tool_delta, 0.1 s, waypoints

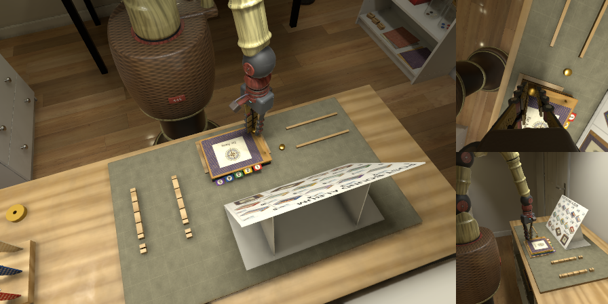R 59 770 559, 0 100 -1, 64 -1 -76, 18. Base. Camera 831, -3 85 52, 100 4 0

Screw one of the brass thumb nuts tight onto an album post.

R500500500500500527482 B500499500
